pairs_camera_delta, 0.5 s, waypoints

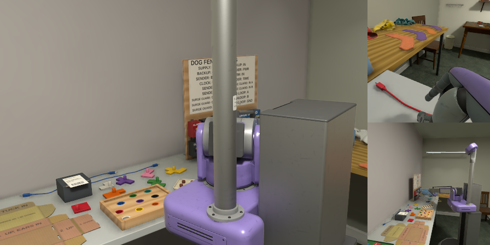R 527 163 1736, 42 70 57, 68 17 -71, 8, tips 15 29 122, 15 67 123, 6 36 87, -8 32 78, -19 33 71. Base. Camera 626, -3 -97 -22

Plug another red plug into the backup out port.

position x=+2 y=+2 z=+2 rotation rx=-0.1 ry=+0.0 rz=+0.2 grip=-1 thumb thumb_x=+0 thumb_y=+0 thumb_z=+0 index index_x=+0 index_y=+0 index_z=+0 middle middle_x=-1 middle_y=+0 middle_z=+0 ring ring_x=+0 ring_y=+0 ring_z=+0 little little_x=+0 little_y=+0 little_z=+1 | base forward=-21 left=-96 turn_left=+0.1
